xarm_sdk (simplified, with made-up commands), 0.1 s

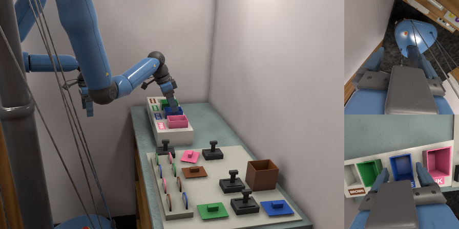R 501 -19 119, 34 -9 -94, -26 -96 0, 76. L 165 209 64, 0 0 -100, 0 -100 0, 94. Base. Camera -62 -1143 617, 41 82 -40, 90 -44 2
right.set_servo_cartesian([501.2, -19.2, 119.0, -179.8, -20.4, -15.3])
right.set_gripper_position(689)
left.set_servo_cartesian([165.0, 209.5, 64.3, 180.0, -0.1, 0.1])
left.set_gripper_position(850)
base.move(0.0, 0.0, 0.0)

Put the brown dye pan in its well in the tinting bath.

right.set_servo_cartesian([502.0, -24.6, 130.5, -180.0, -19.9, -15.3])
right.set_gripper_position(725)
left.set_servo_cartesian([165.1, 209.4, 64.3, 180.0, -0.1, 0.1])
